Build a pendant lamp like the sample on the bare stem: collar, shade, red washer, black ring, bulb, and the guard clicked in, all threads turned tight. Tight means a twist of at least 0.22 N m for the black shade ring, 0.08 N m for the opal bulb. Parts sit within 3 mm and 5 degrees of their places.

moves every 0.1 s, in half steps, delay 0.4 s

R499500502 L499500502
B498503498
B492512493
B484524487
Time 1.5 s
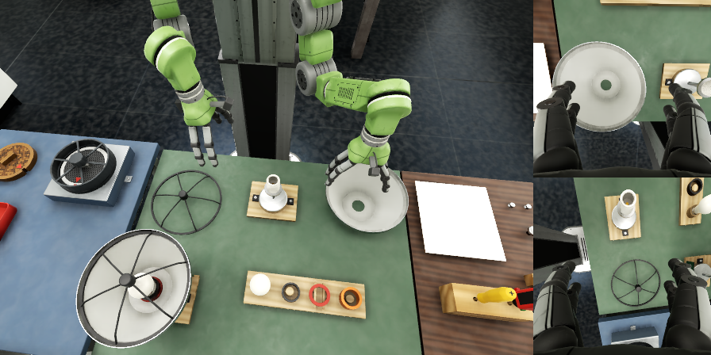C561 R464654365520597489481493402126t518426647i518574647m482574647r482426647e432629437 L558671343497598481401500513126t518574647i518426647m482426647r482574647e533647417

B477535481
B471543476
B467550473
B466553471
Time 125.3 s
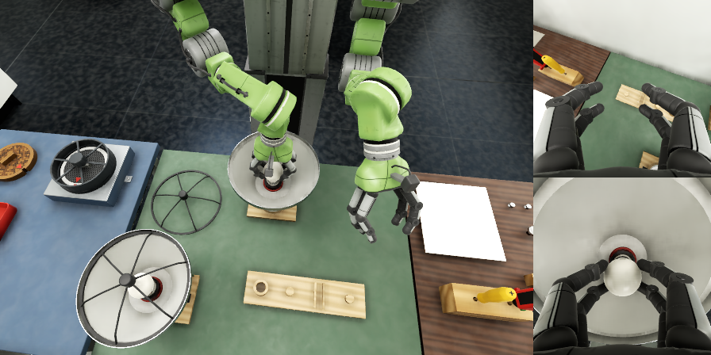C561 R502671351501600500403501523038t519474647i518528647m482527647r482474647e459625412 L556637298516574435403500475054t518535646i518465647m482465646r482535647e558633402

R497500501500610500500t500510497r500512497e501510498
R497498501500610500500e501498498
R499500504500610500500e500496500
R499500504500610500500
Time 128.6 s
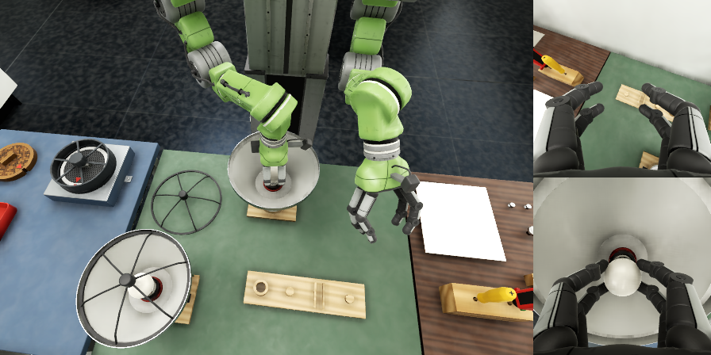C561 R502671351500600501507501400038t519474647i518528646m482528647r482474646e460632410 L556637298516574435403500475054t518535646i518465647m482465646r482535647e558633402

R499500502500414500500i500503500
R497500501500400500500
R499500502500392500500
R499498502500390500500
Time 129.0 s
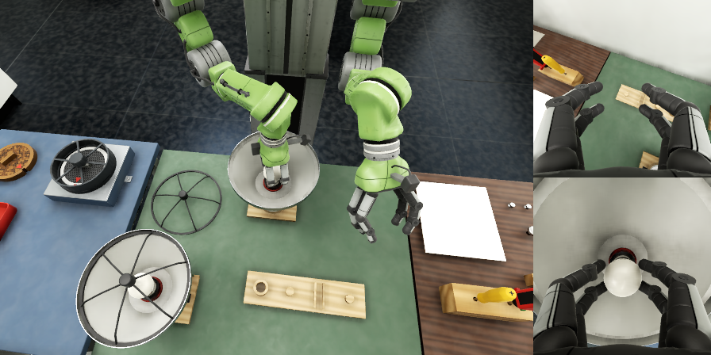C561 R502671350500600500533500406051t519467647i518534646m482534647r482467646e459630411 L556637298516574435403500475054t518535646i518465647m482465646r482535647e558633402

R499500502500390500500
R499500502498390499500e499498502
R499500502498390499500
R499498502500390500500e500498500
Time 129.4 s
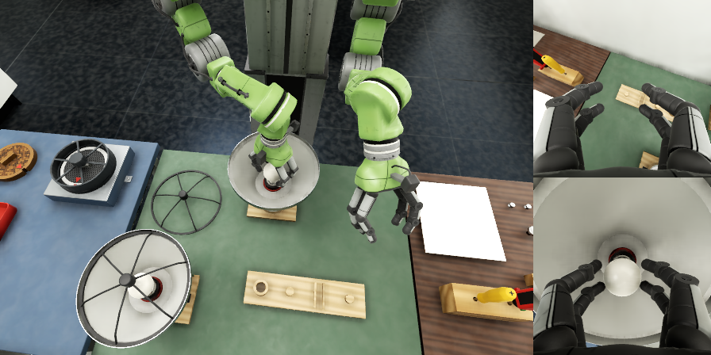C561 R502671350500600500588500453055t519464647i518535646m482535647r482465646e459626412 L556637298516574435403500475054t518535646i518465647m482465646r482535647e558633402

R499498502500390500500e501498498
R500500500500390500500e501502498
R499500502499390502500e501500498
R499498502499390502500e501500498
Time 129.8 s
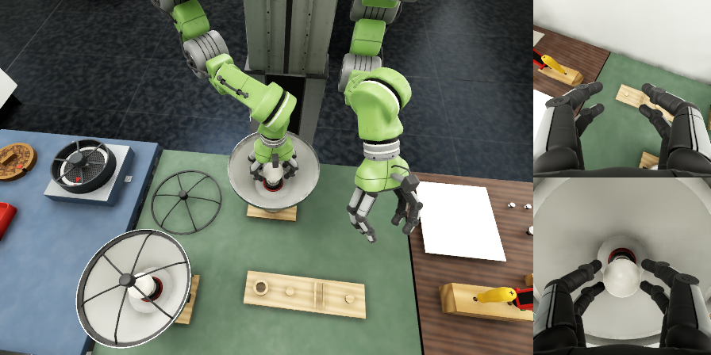C561 R502671350500600500595500530055t519464647i518535646m482535647r482465646e458625412 L556637298516574435403500475054t518535646i518465647m482465646r482535647e558634401

R499498502500390500500e500500500
R499500502500390500500e500500500
R499500502500390500500e500500500
R499500502500390500500e500502500
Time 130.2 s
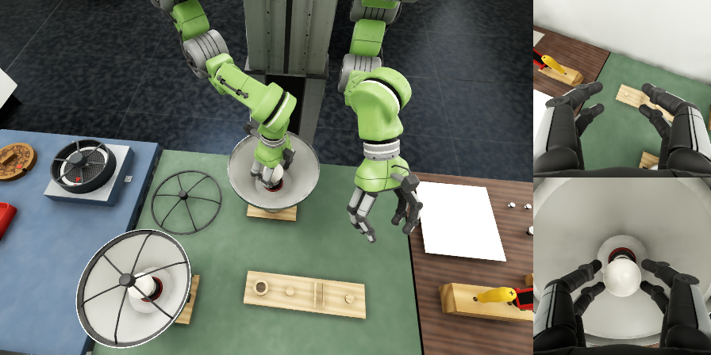C561 R502671351500600500544500590055t519464647i518535646m482535647r482465646e459625412 L556637298516574435403500475054t518535646i518465647m482465646r482535647e558634401

R500498500500390500500e500504500 Le501494504
R500498500500390500500
R499498502500388500500e500498500
R499500504500392500500
